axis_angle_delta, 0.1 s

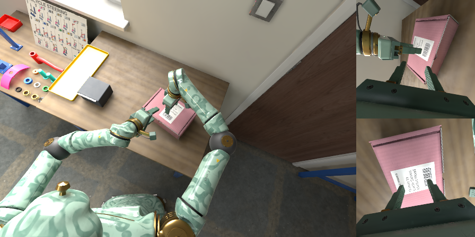R 610 -257 883, -9 7 -99, -78 62 11, 59. L 547 -173 940, 62 -52 -59, -45 37 -81, 50. Base. Camera 252 -196 1641, 36 -11 -93, -5 -99 10

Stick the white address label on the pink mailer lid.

right position: -0.2 0.2 -0.3; rotation: -0.61 -0.78 -0.09 5.6; gripper: 8.4
left position: 2.0 3.0 1.9; rotation: 0.66 -0.06 0.74 0.1
base: 0.0 0.0 0.0
